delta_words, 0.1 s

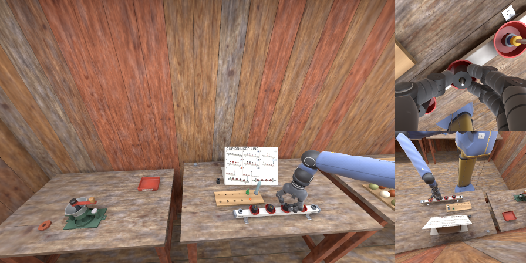R 543 789 477, 1 100 1, 80 0 -61, 19, tips 0 -21 176, 15 20 178, -15 22 178. Base. Camera 887, 0 50 87, 100 1 0

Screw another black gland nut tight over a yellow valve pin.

R right 1 cw 25 close 16t500527487i500479491m500475490 B500500500
